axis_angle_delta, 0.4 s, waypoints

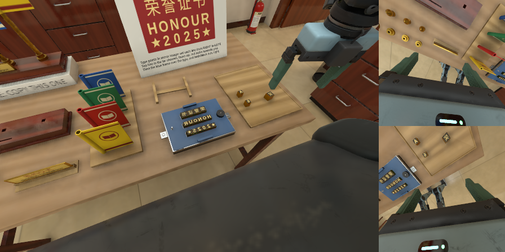R 367 -366 183, 1 0 -100, -32 -95 0, 110. L 450 351 233, 0 0 -100, 20 -98 0, 110. Base. Head -20 58. Camera 200 -23 426, 49 -18 -85, -35 -94 0

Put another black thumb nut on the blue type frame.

right position: 0.0 0.0 0.0
left position: 0.0 -0.1 0.0
base: -0.4 4.2 -0.8
